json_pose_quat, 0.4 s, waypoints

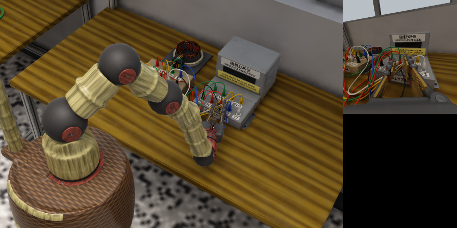R 708 -161 92, 95 30 -3, 30 -95 -1, 23. Base. Camera -552 -735 1511, 57 37 -73, 55 -84 1
{"arm": {"position": [0.708, -0.161, 0.092], "rotation": [0.108, -0.708, -0.106, -0.690], "gripper": 0.023}, "base": [0.000, 0.000, 0.000]}

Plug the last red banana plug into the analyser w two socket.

{"arm": {"position": [0.666, -0.175, 0.159], "rotation": [0.110, -0.705, -0.109, -0.692], "gripper": 0.045}}
